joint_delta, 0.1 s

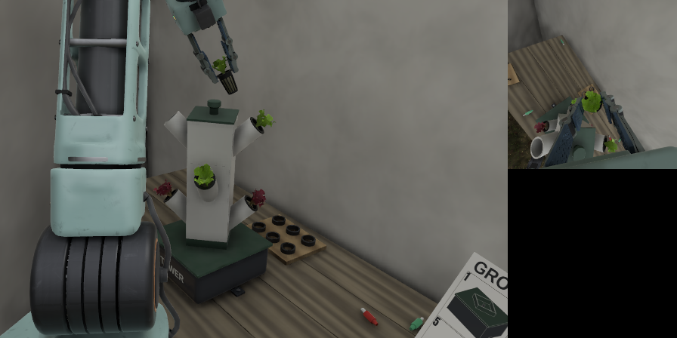R joints -28 22 -8 74 -19 59 -16, 653 147 453, 51 -17 -84, 55 -69 47, 38. Torso joints 333. Base. Camera -274 -248 653, 87 29 -40, 34 -94 7

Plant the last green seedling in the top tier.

R413485497514429547583499
